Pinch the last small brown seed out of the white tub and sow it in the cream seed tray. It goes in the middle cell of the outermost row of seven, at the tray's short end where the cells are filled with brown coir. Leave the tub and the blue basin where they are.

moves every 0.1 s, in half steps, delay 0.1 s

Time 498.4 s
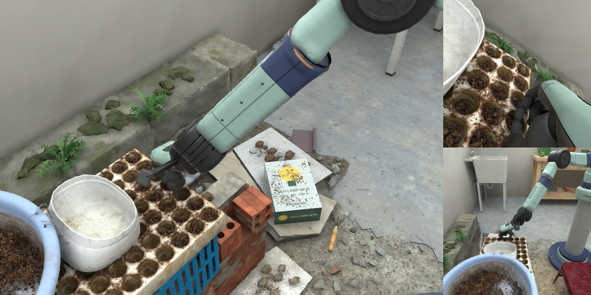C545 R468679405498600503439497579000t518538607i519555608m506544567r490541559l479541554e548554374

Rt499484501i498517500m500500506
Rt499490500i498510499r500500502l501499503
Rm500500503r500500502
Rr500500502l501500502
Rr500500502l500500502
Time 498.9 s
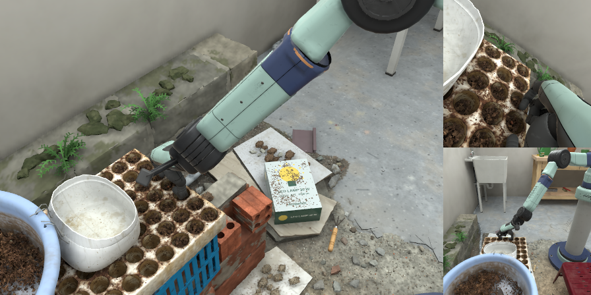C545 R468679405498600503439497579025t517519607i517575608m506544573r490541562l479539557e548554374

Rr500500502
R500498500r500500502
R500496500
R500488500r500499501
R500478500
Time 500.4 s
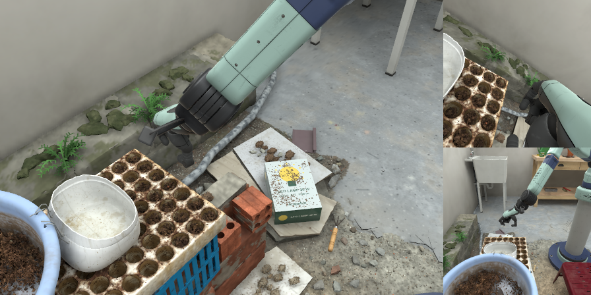C545 R474651403498600503439496579025t517519607i517575607m506543574r490540566l478539559e554526373

hold
hold
hold
hold
hold
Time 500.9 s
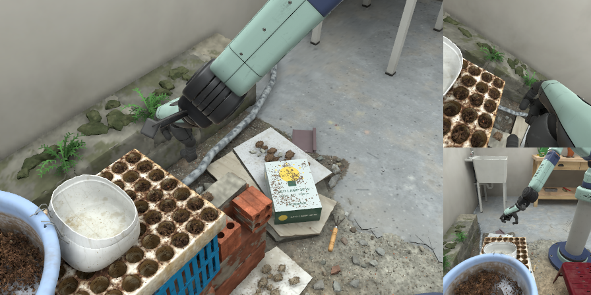C545 R475649402498600503439497579025t517519607i517575607m506543574r490540566l478539559e555523373

hold
hold
hold
hold
hold
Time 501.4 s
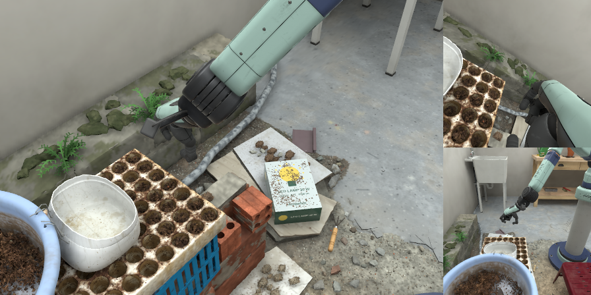C545 R475649402498600503439497579025t517519607i517575607m506543574r490540566l478539559e555523373

hold
hold
hold
hold
hold
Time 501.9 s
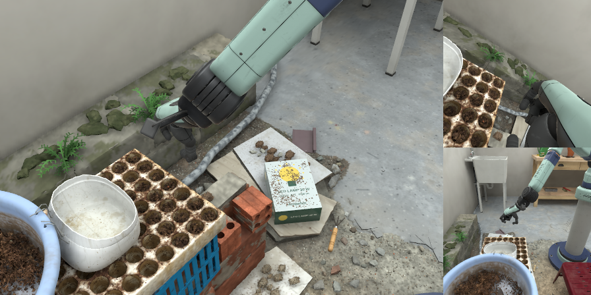C545 R475649402498600503439497579025t517519607i517575607m506543574r490540566l478539559e555523373

done
